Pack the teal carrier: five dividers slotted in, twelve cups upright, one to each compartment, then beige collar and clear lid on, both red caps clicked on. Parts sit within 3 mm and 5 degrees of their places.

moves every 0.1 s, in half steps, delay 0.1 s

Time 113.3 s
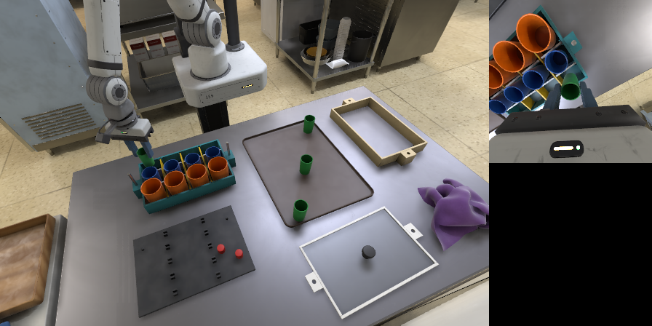C550 R411641378500600500401500516036e432506428

R500546500
R500538500
R500530500
R500518500
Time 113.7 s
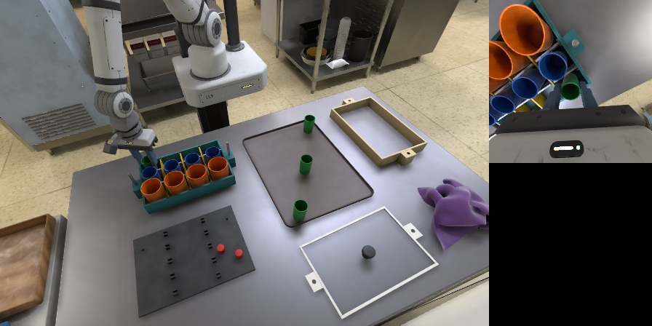C550 R411650377500600500401500516036e430511422

R500512500500500500510
R500506500500500500508
hold
hold
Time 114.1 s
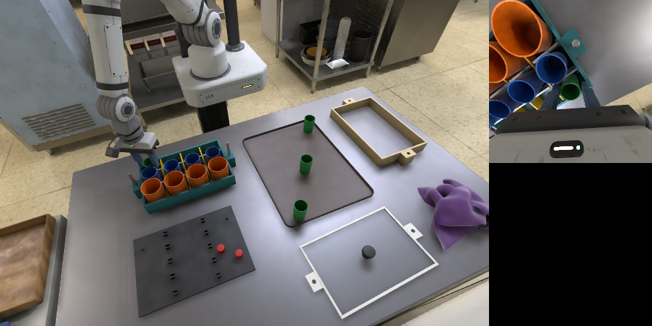C550 R411652377500600500401500516045e429513420

hold
hold
R500476500
R504452498
R525432490
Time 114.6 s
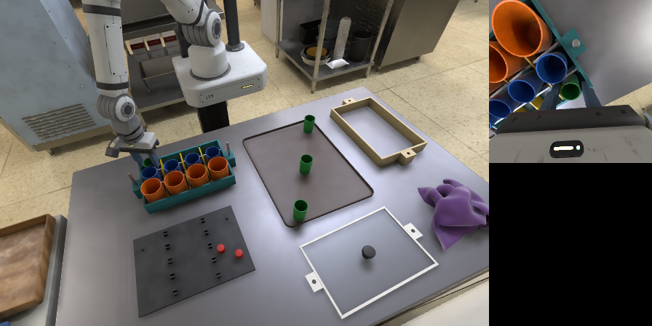C550 R411651377500600500401500516044e429512421

R556432480500500500507
R591452464
R616480454
R629498449
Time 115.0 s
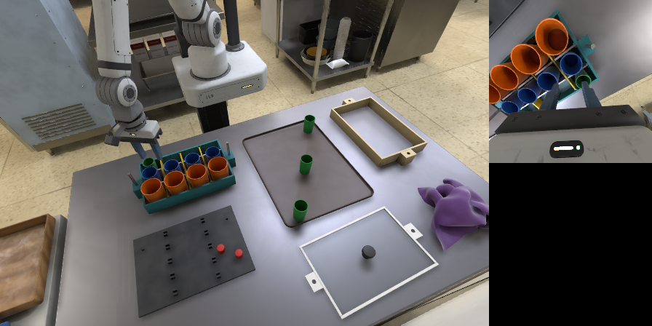C550 R421638374500600500401500516045e438505427

R630500447
R630500450
R629500449
R630502447
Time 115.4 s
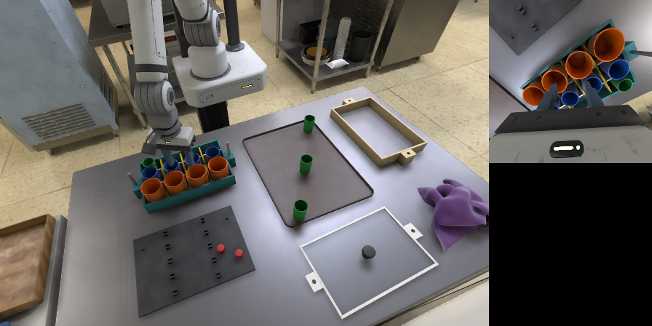C550 R447638364499600500401499516051e451507422

R632502449
R632502449
R632500449
R632500446
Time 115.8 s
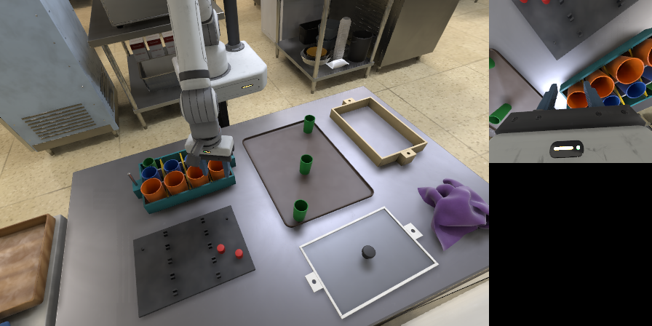C550 R474638354499600500401499516051e464511417

R630502447
R630502447
R629500449
R625500451
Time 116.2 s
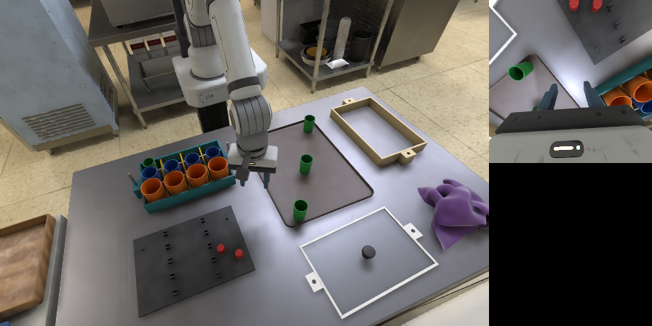C550 R500638344499600500401499516051e478519411

R616502454
R590508465
R560514475
R526512489
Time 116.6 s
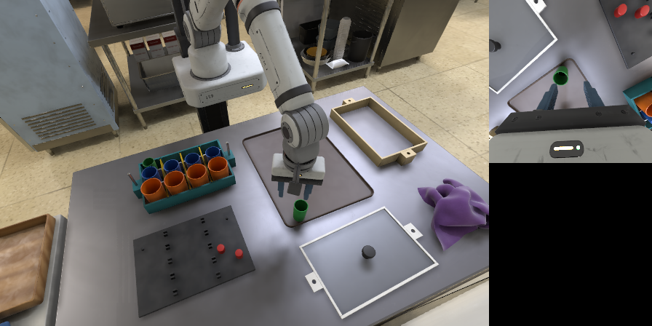C550 R523639335499600500401499516051e489530406

R510504495
hold
hold
hold
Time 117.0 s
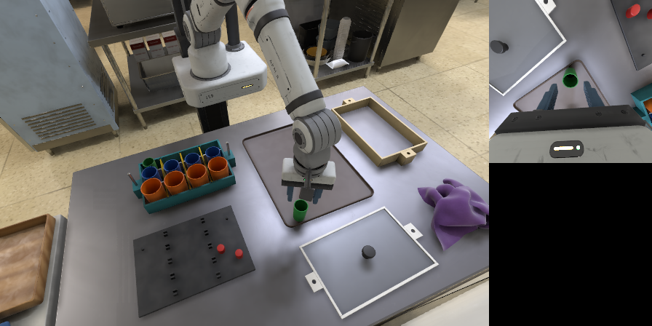C550 R527640334500600500401500516051e491533405

R500520500
R500538503
R500550503
R501546501
